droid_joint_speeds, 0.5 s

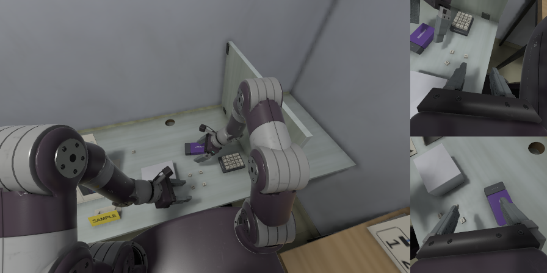R joints 9 25 35 103 85 39 23, 444 -107 96, 25 59 -77, 93 -36 3, 94. L joints -12 -4 46 135 106 44 5, 249 -4 154, 9 -70 -71, -99 -14 1, 54. Torso joints 654. Base. Camera 14 -20 773, 59 -16 -79, -26 -96 0

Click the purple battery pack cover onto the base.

[-0.01, -0.28, 0.32, 0.35, 0.76, 0.16, -0.60, 0.00, 0.00, 0.00, 0.00, 0.00, 0.00, 0.00, 0.00, 0.43, 0.000, 0.000, 0.000, 0.000]
